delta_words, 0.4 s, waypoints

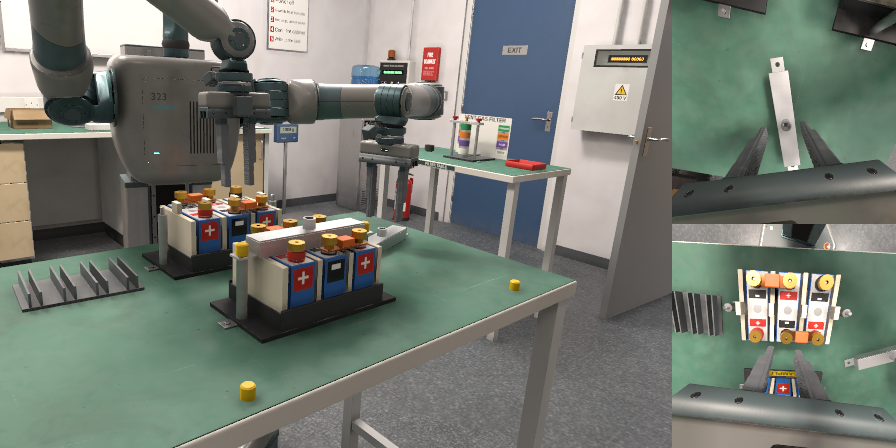R -183 198 1028, 5 100 -6, 82 -1 57, 37. L 129 295 1206, 0 100 0, -87 0 50, 60. Base. Camera 378, 1 26 97, 100 -5 0

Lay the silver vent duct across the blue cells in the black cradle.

R right 32 up 1 near 158 tipnear 5 ccw 3 tipright 4 L left 1 down 7 away 4 tipaway 0 B500500500
